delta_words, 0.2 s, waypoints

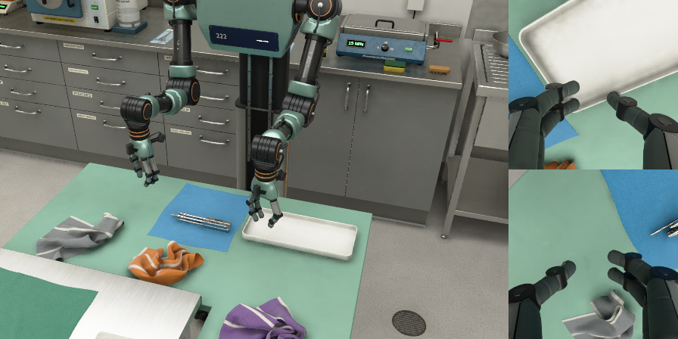R -329 936 1380, 0 100 1, 68 0 -74, 37, tips 0 -29 146, 12 25 147, -12 25 147. L 40 967 1218, 0 100 0, 70 0 -71, 32, tips 0 25 145, 12 -24 147, -12 -24 147. Base. Camera 1884, 1 55 84, 100 -1 0

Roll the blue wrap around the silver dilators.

R left 4 down 3 near 13 cw 5 close 5t500503500i500499500m500499500 L left 4 up 1 near 7 ccw 10 close 1t500500501i500500500m500500500 B500500500
